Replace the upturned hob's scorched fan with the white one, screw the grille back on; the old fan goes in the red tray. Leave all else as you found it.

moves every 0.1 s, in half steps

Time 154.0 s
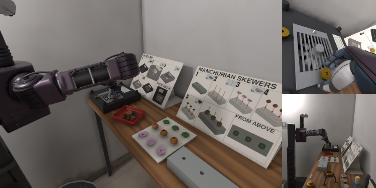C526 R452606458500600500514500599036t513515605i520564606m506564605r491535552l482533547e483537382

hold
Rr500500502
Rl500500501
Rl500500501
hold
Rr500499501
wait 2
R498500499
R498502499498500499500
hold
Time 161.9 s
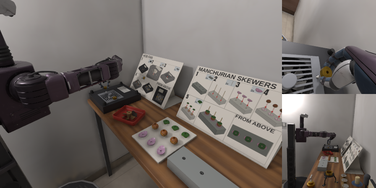C526 R432600484500600500400500507019t513524604i520556605m505556605r491535547l482535543e458550420

R500522500
R497516500
R496512499
R496512499
R497512500
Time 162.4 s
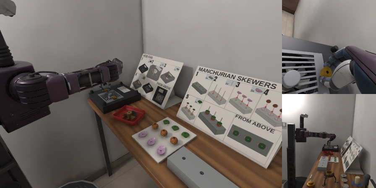C526 R433604485500600500400500507019t513524604i520556605m505556605r491535547l482535543e458553420

R497510500
hold
Ri498491497m500494498r500501500
R497502500
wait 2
R497500500500538500500e535488475
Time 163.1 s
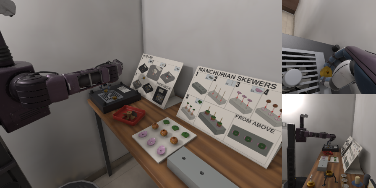C526 R433606485500600500400500507019t513524604i520556605m505556605r491536547l482535543e457554421

R497498500500576500500
R498498499500588500500
R497498500502578501500
R496498499502550501500
Re506482492
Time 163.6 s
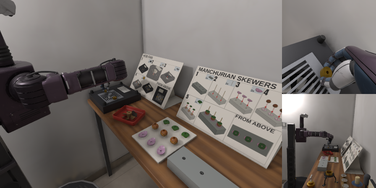C526 R433606484500600500423500563019t512523604i520555605m505556605r491536547l482535543e469547410

hold
R496498502
hold
Rt501509498i499496499m500497499
Rt500499500i500499500m500499500
R497498500t500498500i500502500m500502500
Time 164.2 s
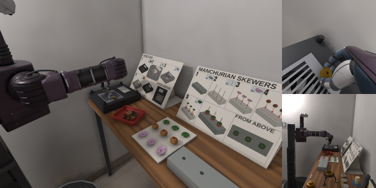C526 R432606484500600500424500564022t512521604i520556605m505556605r491536547l482535543e469546410

Rt500498500i500503500m500503500
hold
hold
R499500507
R503500524
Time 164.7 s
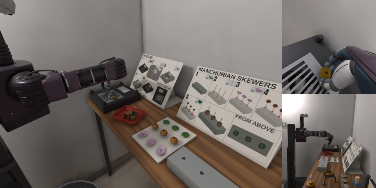C526 R433606486500600500423500564026t512520604i520559605m505559605r491536547l482535543e469546410

R501500524
R489500507i500499500
R479498490
R476498482500500500500
R473498482t504504499
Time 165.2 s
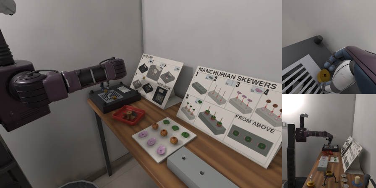C526 R431606486500600500423500564031t507514605i520558605m505559605r491536547l482535543e468547411

R469498484t506506499
R481498479t507510499e506484492
R507498467t506512499
R526500472t503509499
R527500496t499500500i500501500r500499503l500499502
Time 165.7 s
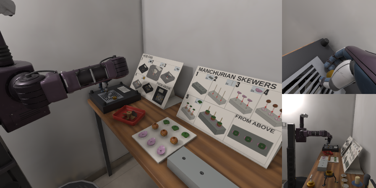C526 R431606480500600500423500564023t515524604i520558605m505561605r491536547l482535543e471544407

R520500520t498497501l500499504
R520500525t498496501r500500503
R526502522m499495499r500500502
R531500519m500495499
R514502520
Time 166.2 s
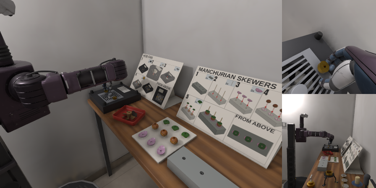C526 R437605486500600500423500564029t513520605i521566606m505558605r491535551l482534547e470548409

R482502527i498492499m501500500r500499501
R462500520i499492499m500501500
R466498500i500498500r500500501l501500501
R479498482i500501500r500500502l501499502
R481498476m500501500
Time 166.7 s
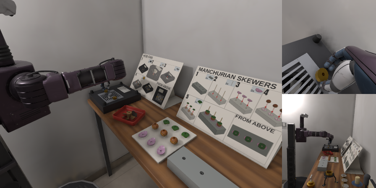C526 R432606487500600500424500564029t508517605i520558605m505559605r492534553l482533548e467548412

R474498481t505503500
R469498484
R480498480t507507499e505482494
R507498467t505510498e521484476
R529500472t502505499e524494468
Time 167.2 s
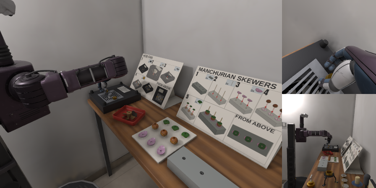C526 R430606481500600500423500564026t515521604i519559605m505560605r492534554l482533549e470544409

R527500496t499500500r500500501l500500501
R519500518t498498501
R519500527m499496500
R526502525
R531500519i500499500m499495499
